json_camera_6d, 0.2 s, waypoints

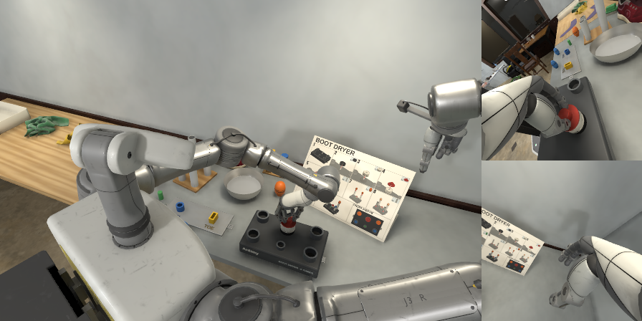R 483 -4 784, 2 80 60, 74 -41 53, 69, tips 12 8 134, 26 93 135, 7 94 135, -11 43 71. L 181 215 1145, 1 81 59, 100 3 -6, 18, tips 16 -33 134, 26 -68 135, 6 -67 135, -11 -46 60. Base. Camera 993, -1 -80 -60
{"right": {"position": [0.483, -0.004, 0.784], "rotation": [-0.668, -0.440, 0.600, 0.744, -0.412, 0.526], "gripper": 0.069, "thumb": [0.012, 0.008, 0.134], "index": [0.026, 0.093, 0.135], "middle": [0.007, 0.094, 0.135], "ring": [-0.011, 0.043, 0.071]}, "left": {"position": [0.181, 0.215, 1.145], "rotation": [0.068, -0.590, 0.805, 0.998, 0.030, -0.062], "gripper": 0.018, "thumb": [0.016, -0.033, 0.134], "index": [0.026, -0.068, 0.135], "middle": [0.006, -0.067, 0.135], "ring": [-0.011, -0.046, 0.060]}, "base": [0.000, 0.000, 0.000]}

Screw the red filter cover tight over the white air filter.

{"right": {"position": [0.483, -0.004, 0.784], "rotation": [-0.668, -0.439, 0.601, 0.744, -0.412, 0.526], "gripper": 0.070, "thumb": [0.012, 0.008, 0.134], "index": [0.026, 0.094, 0.135], "middle": [0.007, 0.093, 0.135], "ring": [-0.011, 0.043, 0.071]}, "left": {"position": [0.181, 0.216, 1.145], "rotation": [0.214, -0.585, 0.782, 0.977, 0.119, -0.179], "gripper": 0.004, "thumb": [0.016, -0.038, 0.132], "index": [0.026, -0.066, 0.134], "middle": [0.006, -0.065, 0.134], "ring": [-0.011, -0.045, 0.061]}, "base": [0.000, 0.000, 0.000]}
